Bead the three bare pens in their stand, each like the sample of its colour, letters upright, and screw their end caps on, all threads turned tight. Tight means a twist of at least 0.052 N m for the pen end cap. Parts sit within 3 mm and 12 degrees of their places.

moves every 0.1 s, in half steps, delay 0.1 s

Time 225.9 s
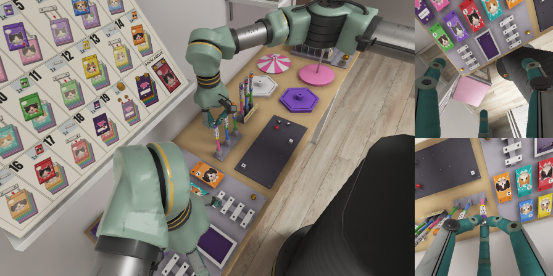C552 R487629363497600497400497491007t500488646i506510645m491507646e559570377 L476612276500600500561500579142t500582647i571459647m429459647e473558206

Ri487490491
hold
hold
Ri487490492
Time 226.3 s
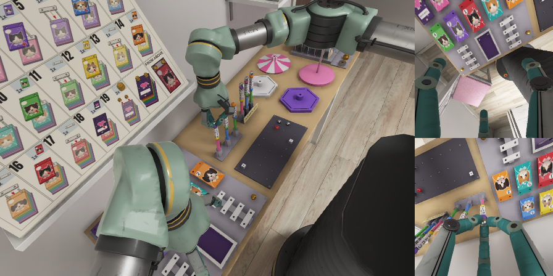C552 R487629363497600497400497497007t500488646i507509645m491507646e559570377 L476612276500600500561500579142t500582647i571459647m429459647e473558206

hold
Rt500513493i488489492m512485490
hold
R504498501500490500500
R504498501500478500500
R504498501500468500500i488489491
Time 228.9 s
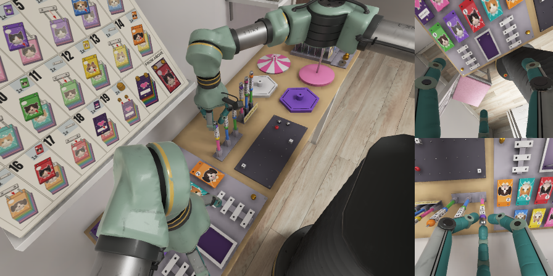C552 R488629363497600497406496467019t500481647i514509646m485508646e559569377 L476611276500600500561500579142t500582647i571459647m429459647e473558206

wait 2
Rt500506499i496498500m504498500
hold
Rt500506500i496497500m505498500
Rt500505500i496497500m505497500
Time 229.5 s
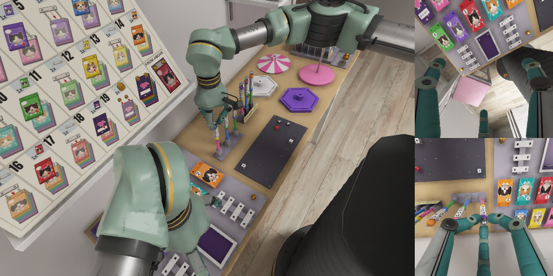C552 R488629363497600497406496467014t500485646i513508647m486508647e559569377 L476611276500600500561500579142t500582647i571459647m429459647e473558206

Rt500505500i495497500m505497500
Rt500502499i496498498m503498498
Rt500505497i492496495m507496495
Rt500506496i491495494m509495494
Ri492495495
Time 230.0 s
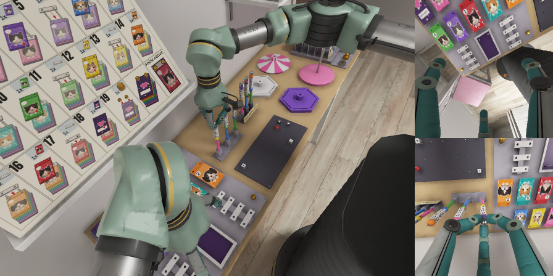C552 R488629363497600497406496467009t500488647i511506647m489507647e559569377 L476611276500600500561500579142t500582647i571459647m429459647e473558206

Rm508495496
hold
R504498501
hold
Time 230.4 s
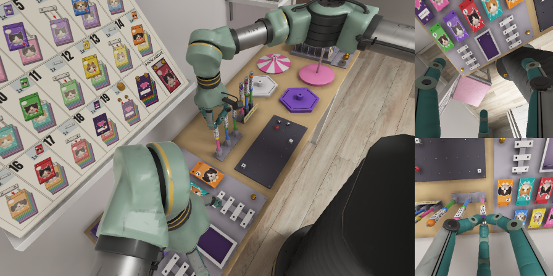C552 R488629363497600497406497467008t500488646i511506646m489506647e559569377 L476612276500600500561500579142t500582647i571459647m429459647e473558206

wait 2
Rt500505498i495497497m506496497
Rt500502499i498499499m502499499
Rt500499500i501500500m499500500
Rt500498500i502501500m498501500
Rt500496500i503502500m497502500
Rt500496500i503502500m496502500
Rt500496500i503502500
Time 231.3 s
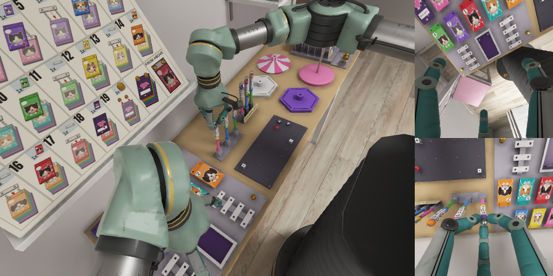C552 R488629363497600497406496467015t500485647i513508647m486508647e559569377 L476612276500600500561500579142t500582647i571459647m429459647e473558206

hold
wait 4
R503490500500494500500t500498500i502501500m498501500
R503490500500490500500
R503506500499488502500
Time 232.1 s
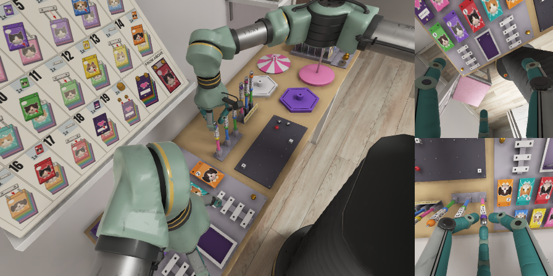C552 R488629363497600497406497467021t500481647i516509647m484509647e559569377 L476612276500600500561500579142t500582647i571459647m429459647e473558206

R503532500497492503500
R504554501493496505500
R504560501492500506500
R504544501492500506500
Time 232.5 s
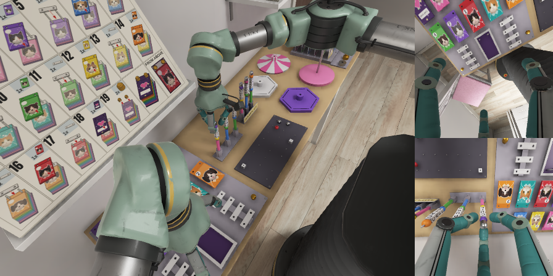C552 R487631363497600496408496462025t500480647i518510647m482510647e559572378 L476611276500600500561500579142t500582647i571459647m429459647e473558206

R504526501
R504508501
hold
hold
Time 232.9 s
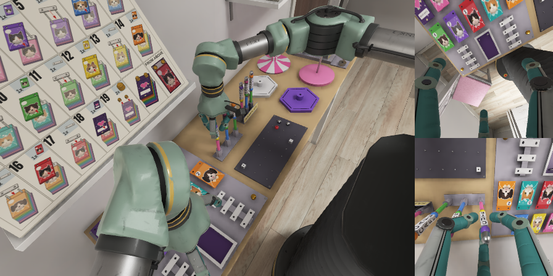C552 R488638363494600492408492462025t500480647i518510647m482510647e561576379 L476612276500600500561500579142t500582647i571459647m429459647e473558206

Rt500504500i496498500m504498500
Rt500505500i496497500m505497500
Rt500505500i496497500m505497500
Rt500505500i495497500m505497500
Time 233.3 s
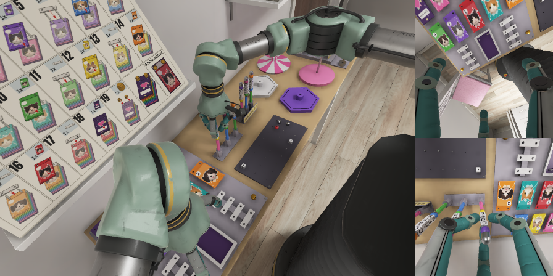C552 R488638363494600492408491462017t500484647i515508647m485508647e561577379 L476612276500600500561500579142t500582647i571459647m429459647e473558206

Rt500505500i495497500m505497500
Rt500503500i495497500m506497500
Rt500503498i496498497m505497497
Rt500504497i494497496m507496495
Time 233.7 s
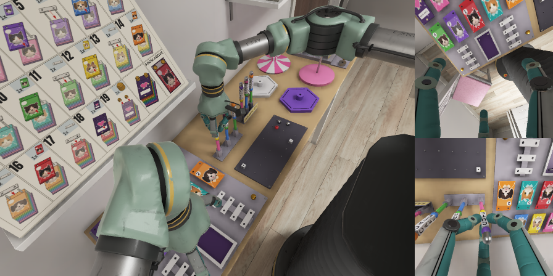C552 R488638363494600492408491462011t500486648i512507648m488507648e561576379 L476611276500600500561500579142t500582647i571459647m429459647e473558206

Rt500505497m506497495
hold
R503496500500502500500m505497497
R504496498500512500500
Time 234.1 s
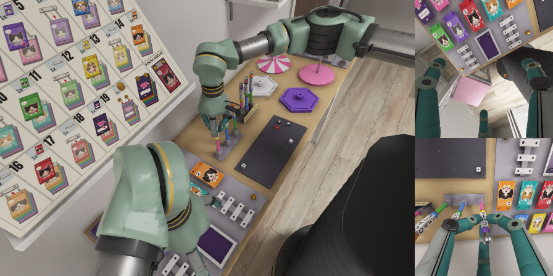C552 R488638363494600492408492462011t500487646i512507647m489506646e561577379 L476612276500600500561500579142t500582647i571459647m429459647e473558206

R503496500498524499500
R503496500498532499500
R504496501497534497500
R503498500498526499500
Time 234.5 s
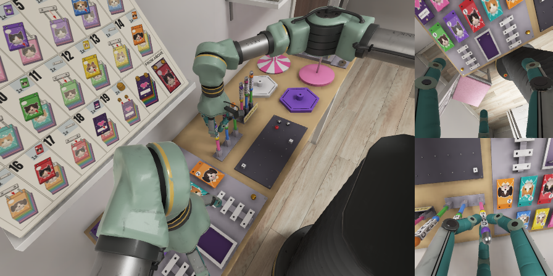C552 R487638363494600492404492473011t500487646i512507647m489506646e561577379 L476612276500600500561500579142t500582647i571459647m429459647e473558206

hold
hold
R504498498
Ri495496497
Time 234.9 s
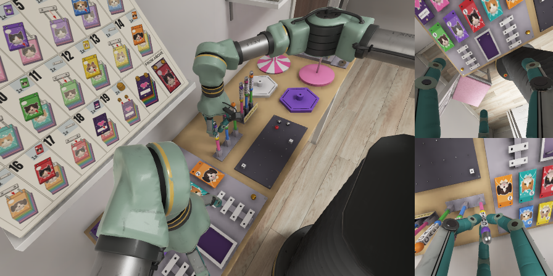C552 R487638363494600492402492482011t500487646i512507647m489506646e561577379 L476611276500600500561500579142t500582647i571459647m429459647e473558206

hold
R504498501
hold
hold
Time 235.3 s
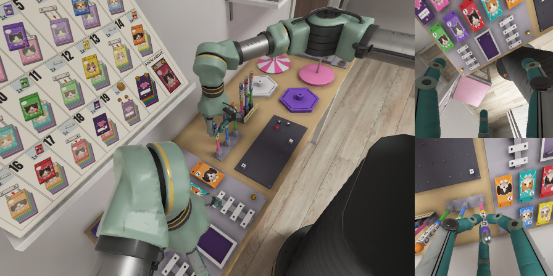C552 R488638363494600492402492482011t500487646i512506646m489506646e561577380 L476611276500600500561500579142t500582647i571459647m429459647e473558206

hold
Rt500502499i498498499m502498499
Rt500501500i499500500m501500500
Rt500498500i501501500m499501500
Rt500497500i502501500m498501500
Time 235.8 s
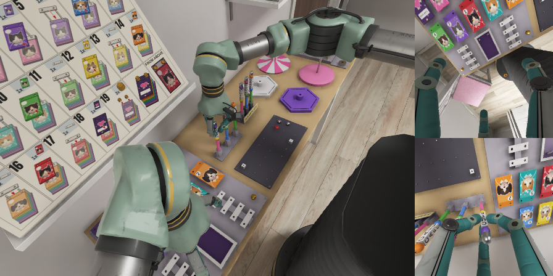C552 R488638363494600492402492482012t500486647i512507647m488507647e561577380 L476612276500600500561500579142t500582647i571459647m429459647e473558206

Rt500496500i504502500m496502500
Rt500495500i505502500m495503500
Ri504502500
hold
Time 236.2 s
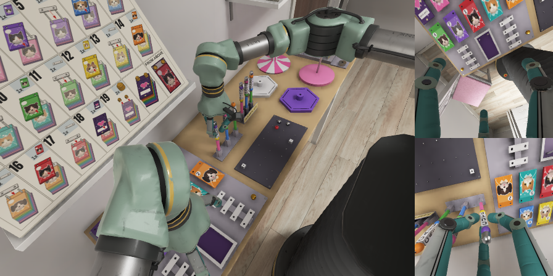C552 R488638363494600492402492482020t500482647i516509647m485509647e561577380 L476612276500600500561500579142t500582647i571459647m429459647e473558206

hold
hold
R503486500501500498500
R503466500507500495500
R503446497508500494500
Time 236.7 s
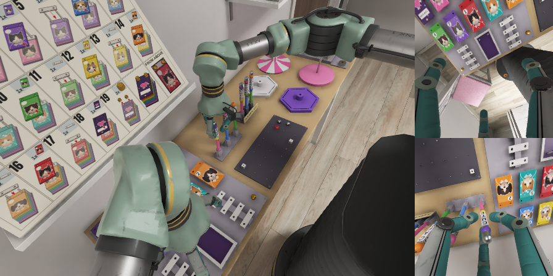C552 R488638363494600493402493482025t500480647i518510647m482510647e561577380 L476612276500600500561500579142t500582647i571459647m429459647e473558206

R503432497
R504440498504502495500
R503458500
R504478501501500498500
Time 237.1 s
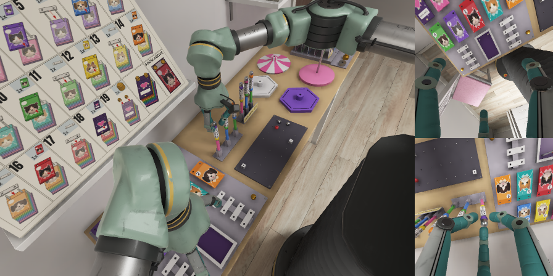C552 R487629363497600496402496482025t500480647i518510647m482510647e559571378 L476612276500600500561500579142t500582647i571459647m429459647e473558206

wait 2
R503498500
hold
R506490500499494502500t500503499i496498499m503498499
R509478502500480503500t500505498i493497497m506496497
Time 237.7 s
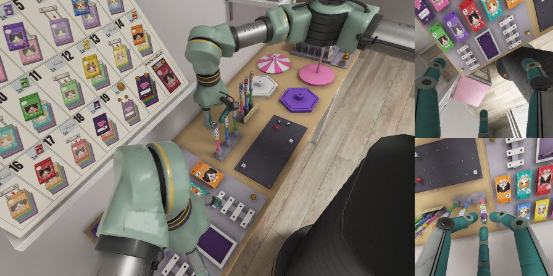C552 R487628363498600497402497482025t500480647i518510647m482510647e559569377 L476612276500600500561500579142t500582647i571459647m429459647e473558206

R520466507499468504500t500502499i497499499m503498499
R535462515498456506500t500499501i501501501m499501501
R557470523496452507500
R577484533498450506500
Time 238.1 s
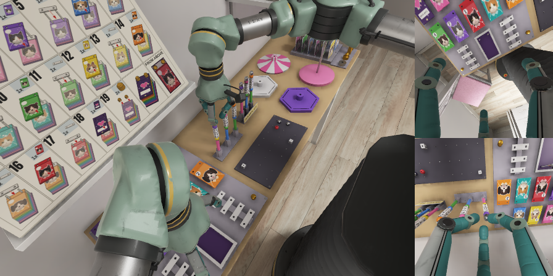C552 R490623364496600495406495466019t500482646i515509646m485508646e561566379 L476612276500600500561500579142t500582647i571459647m429459647e473558206

R590500540500450503500
R599512542504448501500
R600522540504448501500e582514559
R600528540504448501500e583516554
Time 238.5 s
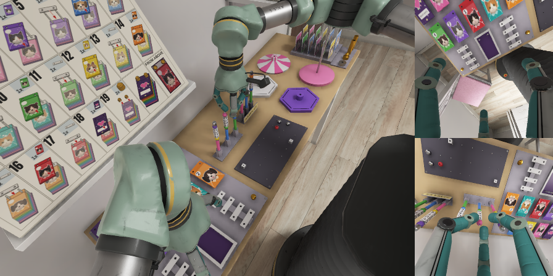C552 R503623370495600495419493442021t500481647i516509647m484509647e573565389 L476611276500600500561500579142t500582647i571459647m429459647e473558206

R598532541503450500500e584522550
R596536542503450500500
R595540541504450498500
R593544539504448498500
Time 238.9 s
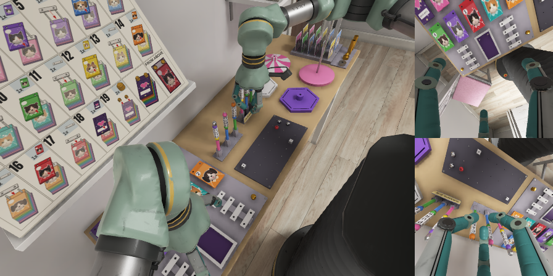C552 R518629376496600495438494422021t500481647i516509647m484509647e587568397 L476611276500600500561500579142t500582647i571459647m429459647e473558206

R592548538503448500500
R590550537503448500500
R589554535503448500500
R587556534503450500500
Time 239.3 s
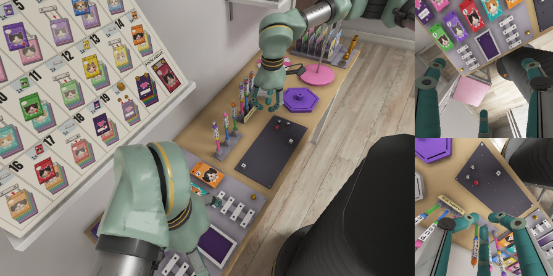C552 R532636382497600496462496408021t500481647i516509647m484509647e600571402 L476611276500600500561500579142t500582647i571459647m429459647e473558206

R584560534503450500500
R582564534503450500500
R577568533504448498500
R573574529504448498500
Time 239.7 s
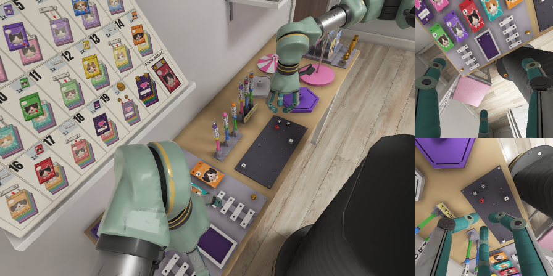C552 R545646387498600497488497401021t500481647i516509647m484509647e612574405 L477611276500600500561500579142t500582647i571459647m429459647e473558206

R561574524504448498500
R546574517503450500500
R530566511503450500500
R517556505503450500500
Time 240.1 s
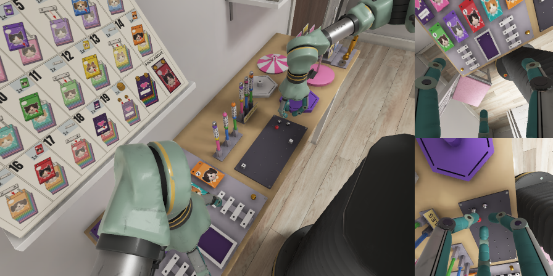C552 R554658391499600499516499401021t500481647i516509647m484509647e620579406 L477611276500600500561500579142t500582647i571459647m429459647e473558206

R509538502503456500500
R503522500
hold
hold
